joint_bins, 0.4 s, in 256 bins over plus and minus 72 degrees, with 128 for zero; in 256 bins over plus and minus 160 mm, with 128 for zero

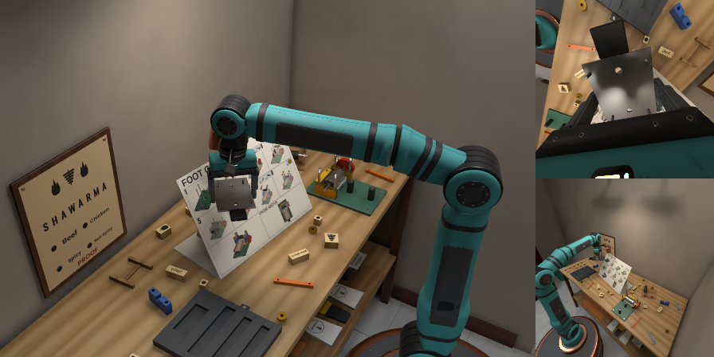R joints -17 -4 91 1 92 64, 590 165 262, 0 1 -100, 73 68 1, 94. Base. Camera -43 1081 1110, 41 -70 -58, -86 -51 2

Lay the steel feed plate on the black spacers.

146 116 143 127 125 88 190 128 128 128
